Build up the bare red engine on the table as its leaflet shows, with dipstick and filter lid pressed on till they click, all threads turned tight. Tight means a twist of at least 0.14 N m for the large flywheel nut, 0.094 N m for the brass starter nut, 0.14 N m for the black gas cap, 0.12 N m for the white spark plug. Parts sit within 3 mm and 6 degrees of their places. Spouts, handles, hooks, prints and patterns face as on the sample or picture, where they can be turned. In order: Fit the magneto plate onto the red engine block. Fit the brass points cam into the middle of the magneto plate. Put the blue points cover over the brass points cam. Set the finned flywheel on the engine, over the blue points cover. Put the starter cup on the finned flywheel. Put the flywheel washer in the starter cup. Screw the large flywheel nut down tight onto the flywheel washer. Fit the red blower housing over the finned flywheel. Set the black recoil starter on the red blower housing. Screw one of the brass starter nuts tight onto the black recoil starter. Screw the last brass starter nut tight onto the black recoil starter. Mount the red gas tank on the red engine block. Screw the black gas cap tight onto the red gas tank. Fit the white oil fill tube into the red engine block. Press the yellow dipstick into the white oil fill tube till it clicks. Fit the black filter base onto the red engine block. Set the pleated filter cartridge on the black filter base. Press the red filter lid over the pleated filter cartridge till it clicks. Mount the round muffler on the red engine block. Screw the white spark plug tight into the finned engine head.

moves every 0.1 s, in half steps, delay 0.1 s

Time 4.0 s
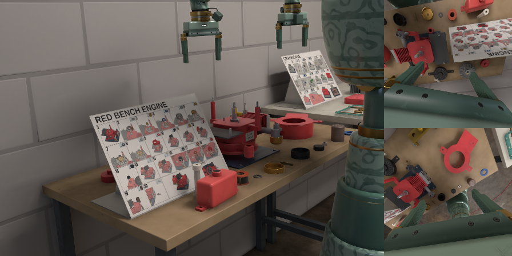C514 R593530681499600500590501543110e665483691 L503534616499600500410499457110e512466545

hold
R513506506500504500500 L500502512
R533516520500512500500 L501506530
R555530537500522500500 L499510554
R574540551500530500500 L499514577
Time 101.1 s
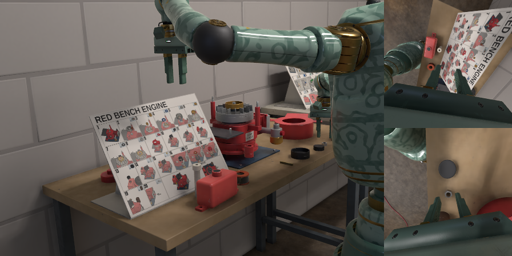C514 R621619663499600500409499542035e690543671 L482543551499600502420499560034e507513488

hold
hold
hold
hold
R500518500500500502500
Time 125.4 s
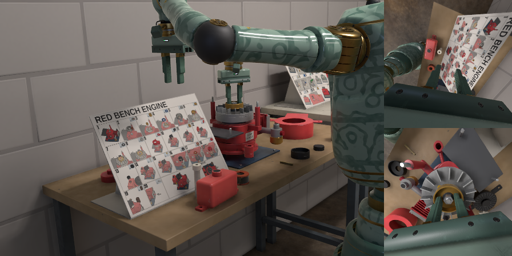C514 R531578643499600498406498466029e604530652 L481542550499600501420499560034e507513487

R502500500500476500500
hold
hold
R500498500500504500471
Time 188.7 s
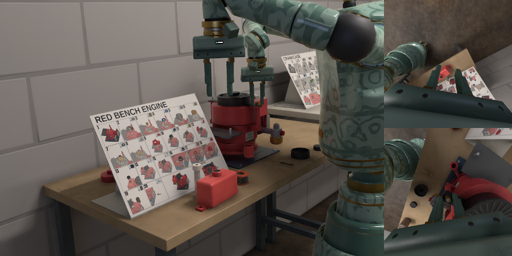C514 R550575626500600500400500494022e563505695 L509542490499600500400499497034e569513457

R501500498500388500500
R502500501500388500500
R502500501500388500500
R502500501500390500500
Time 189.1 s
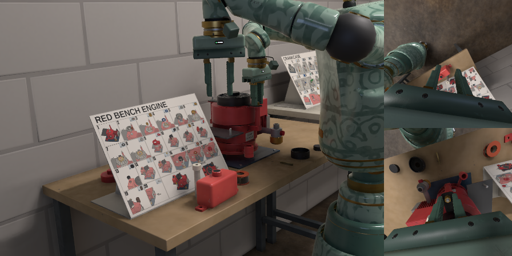C514 R550575625499600500438500422022e562512696 L509542490499600500400499497034e569513457

R500500500500390500500e500538504
R500500500500396500500
R500500500500436500500
R503498499500478500500
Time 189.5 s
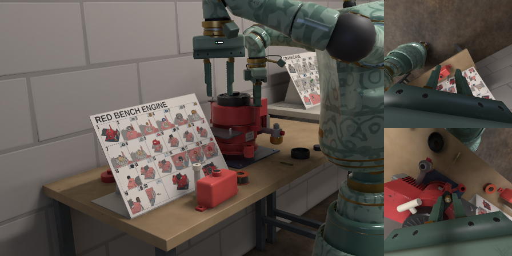C514 R550575626499600500510500401022e562519697 L509542490499600500400499497034e569513457

R503498499
R500500500500500500500
R500500500
R502500501500500500478
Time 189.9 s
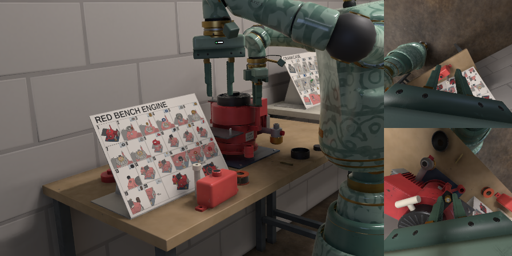C514 R550575626499600500514500401022e562520697 L509542490499600500400499497034e569513457

R503498499500502500500
R501498498500512500500
R502498501500548500500
R502500501500586500500
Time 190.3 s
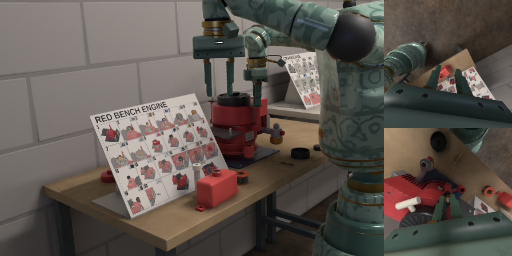C514 R550575625499600500506500400012e562519697 L509542490499600500400499497034e569513457

R502500501500604500500
R502500501500610500500
R502500501502612501500
R500500500502612501500
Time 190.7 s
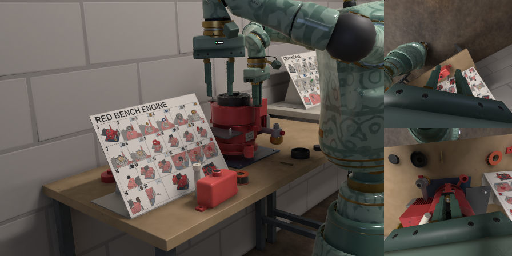C514 R550575626499600500434500425012e562514697 L509542490499600500400499497034e569513457

R500500500500500500500
hold
hold
hold
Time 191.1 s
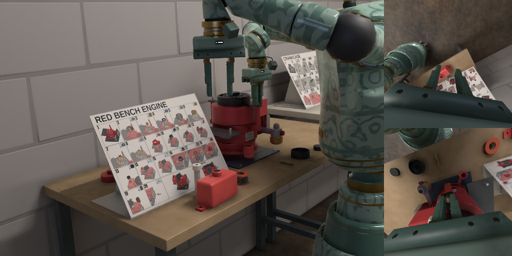C514 R550575625499600500426500433012e562512696 L509542490499600500400499497034e569513457

hold
R500500500500502500500
R500500500500516500500
R500500500500534500500
R500500500500544500500
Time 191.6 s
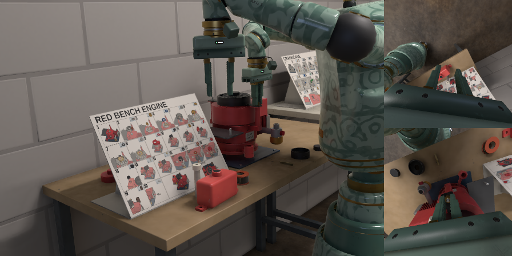C514 R550575626499600500423500436012e562511696 L509542490499600500400499497034e569513457

R500500500500544500500
R500500500500528500500
R500500500500512500500
hold
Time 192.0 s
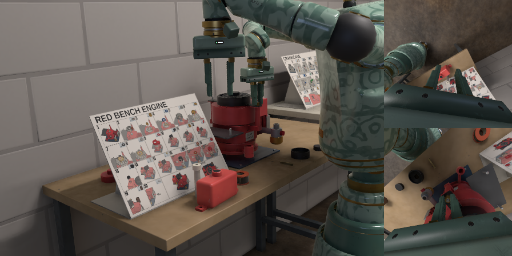C514 R550575626499600500409500458013e563509696 L509542490499600500400499497034e569513457

hold
R500498500500502500510
R500498500500502500508
hold
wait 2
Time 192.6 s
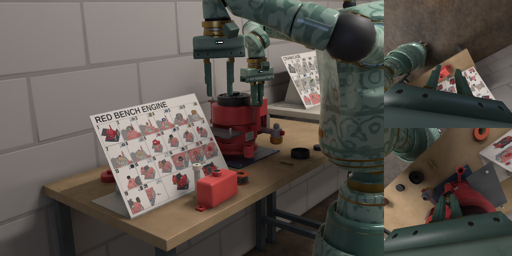C514 R550575626500600500409500459013e563509696 L509542490499600500400499497034e569513457

hold
R502488501500502500500
R502468501500506500500
R501454510500516500500
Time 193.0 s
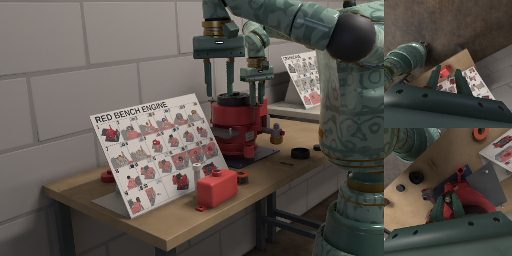C514 R550574626499600500408500460021e563509696 L509542490499600500400499497034e569513457

R500450528500528500500
R498458556500542500500
R494472587500554500500
R492486606498564499503
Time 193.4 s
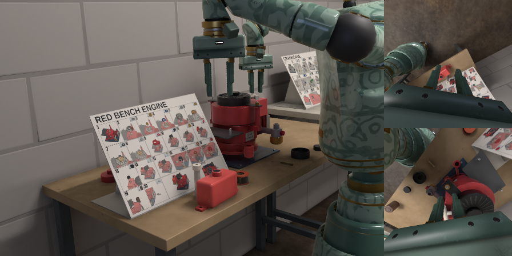C514 R550564632499600500402499479021e570502701 L509542490499600500400499497034e569513457

R490498617498568499500
R491510620500570500500
R490518621500570500500
R491526620500570500500
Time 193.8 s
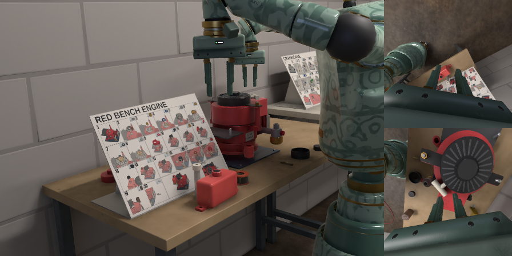C514 R547563656499600498404500529024e591508715 L509542490499600500400499497034e569513457

R491532620502572501500
R491538620502572501503
R491538620502570501500
R491538620502570501500
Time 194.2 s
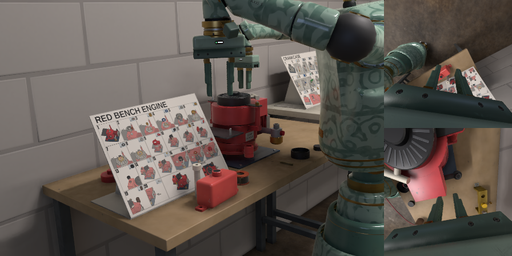C514 R545570681498600497432500573027e608517720 L509542490499600500400499497034e569513457

R491540620502570501500
R491542620501572503500
R489542619501572503500
R489542619502570501503
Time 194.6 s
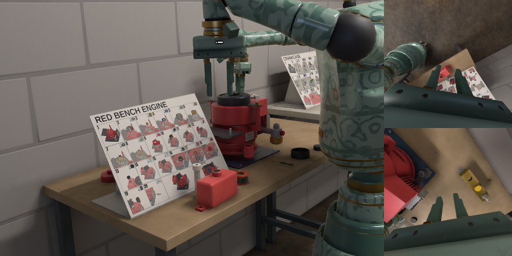C514 R543578707496600498479501598027e616522721 L509542490499600500400499497034e569513457

R491540620503570502500
R492542618503570502500
R493546616503570502500
R491558608503570502500e453494498
